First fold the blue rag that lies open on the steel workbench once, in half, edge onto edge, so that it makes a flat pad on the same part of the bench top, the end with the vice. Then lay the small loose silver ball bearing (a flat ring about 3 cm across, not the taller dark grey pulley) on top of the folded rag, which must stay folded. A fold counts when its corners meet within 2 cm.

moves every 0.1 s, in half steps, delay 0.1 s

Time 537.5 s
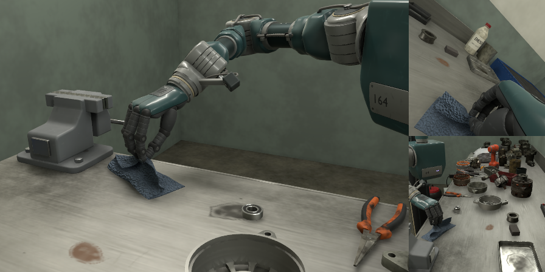C520 R470571420474594476431465436000t516544621i521557625m504554624r487552621l472553609e525526525

R512516507
hold
hold
Rr500499500
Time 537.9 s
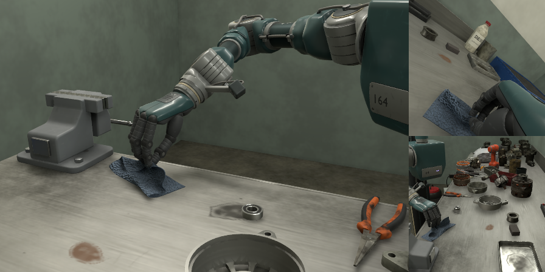C520 R472573422474594476431465437000t516544621i521557625m504554624r487552621l472553609e528526526

hold
hold
hold
R506504501498498503500
R510508503
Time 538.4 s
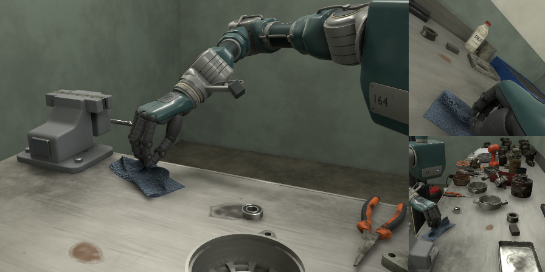C520 R472573422474593476431464437000t516544621i521557625m504554624r487551621l472553609e528526526

R510510506496496502500
R510510503496496502500
R506506501498498503500
R504502500
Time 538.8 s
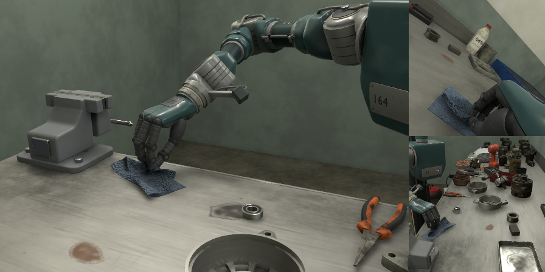C520 R474576423472592473433461436000t516544621i521557625m504554624r487551621l472553609e530526528

hold
hold
hold
R498494496500496500500
R492488493500492500500
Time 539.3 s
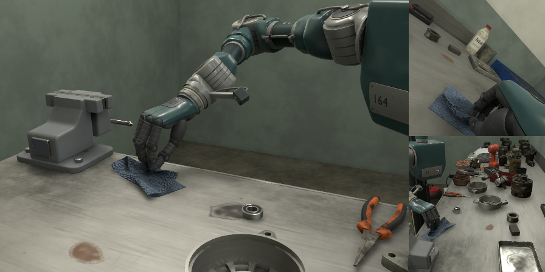C520 R474576423472592473434461436000t516544621i521557625m504554624r487551621l472553609e530526528

R489486491500492500500
R490488494500492500500
R491494495499492502500
R491500495499494502500
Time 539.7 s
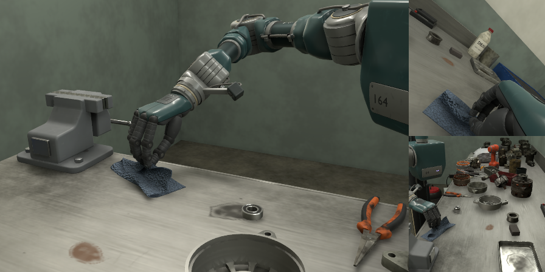C520 R471574422474592471437461433000t516544621i521557625m504554624r487551621l472553609e529526527

R493506496499494502500
R495510497499494502500
R498508499
hold
